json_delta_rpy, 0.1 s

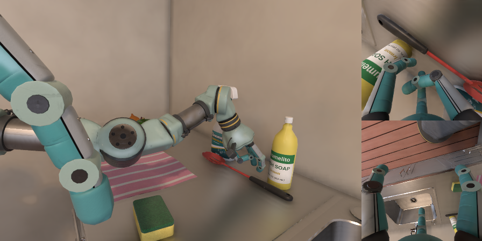R 452 17 248, 0 0 -100, 0 100 0, 142, tips 0 -82 147, 71 41 147, -71 41 147. L 691 576 37, 50 15 -85, -83 -21 -52, 32, tips 0 -29 102, 18 -11 147, -18 -11 147. Camera 582 -19 308, -19 95 -23, 98 20 3

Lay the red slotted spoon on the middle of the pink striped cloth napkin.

{"left": {"position": {"x": -0.3, "y": 0.2, "z": -1.9}}}
